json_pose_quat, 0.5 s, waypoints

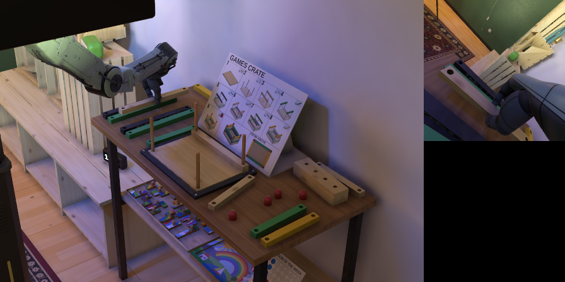R 677 359 73, 17 -1 -98, 2 100 0, 9, tips 20 36 148, 22 75 150, 8 54 76, -13 52 68. Base. Camera -540 -1614 1289, 51 68 -52, 80 -60 0
{"arm": {"position": [0.677, 0.359, 0.073], "rotation": [0.087, 0.010, 0.996, -0.002], "gripper": 0.009, "thumb": [0.020, 0.036, 0.148], "index": [0.022, 0.075, 0.150], "middle": [0.008, 0.054, 0.076], "ring": [-0.013, 0.052, 0.068]}, "base": [0.000, 0.000, 0.000]}

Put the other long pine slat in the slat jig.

{"arm": {"position": [0.628, 0.245, 0.185], "rotation": [0.084, 0.288, 0.953, -0.027], "gripper": 0.000, "thumb": [0.023, 0.059, 0.141], "index": [0.024, 0.052, 0.142], "ring": [-0.013, 0.051, 0.068]}}
